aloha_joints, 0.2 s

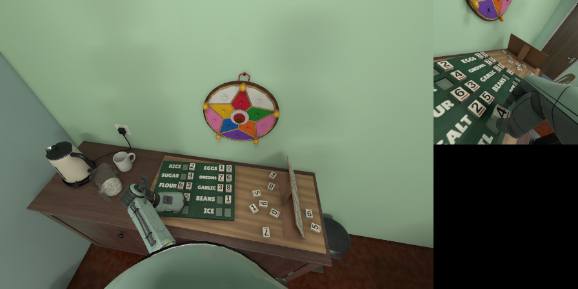R joints -23 13 81 -37 -108 121, 538 47 79, 14 -5 -99, -21 -98 1, 13, tips 20 34 149, 21 78 150, 8 54 76, -13 52 67. Torso joints 811. Base. Head -16 49. Camera 105 -22 968, 63 -19 -75, -28 -96 0
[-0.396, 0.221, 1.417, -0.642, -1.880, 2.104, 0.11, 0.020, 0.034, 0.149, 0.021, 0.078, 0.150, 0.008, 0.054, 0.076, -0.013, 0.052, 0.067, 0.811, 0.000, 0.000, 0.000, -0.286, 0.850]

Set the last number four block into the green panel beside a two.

[-0.401, 0.280, 1.311, -0.591, -1.915, 2.232, 0.00, 0.022, 0.046, 0.146, 0.023, 0.065, 0.147, 0.008, 0.054, 0.076, -0.013, 0.052, 0.067, 0.811, 0.000, 0.000, 0.001, -0.286, 0.850]
